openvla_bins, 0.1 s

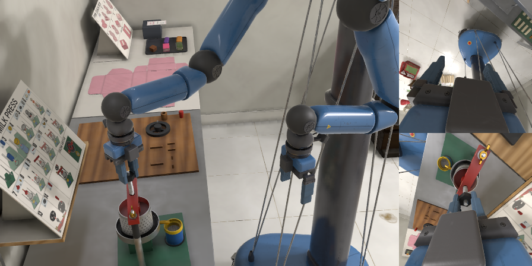R -198 118 1309, 5 82 57, -71 43 -56, 28. L 265 150 1296, 5 82 57, -38 -51 77, 94. Base. Camera 1115, -5 -82 -57

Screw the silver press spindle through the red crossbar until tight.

128 129 129 128 128 128 46 128 128 128 128 128 128 255 128 128 128
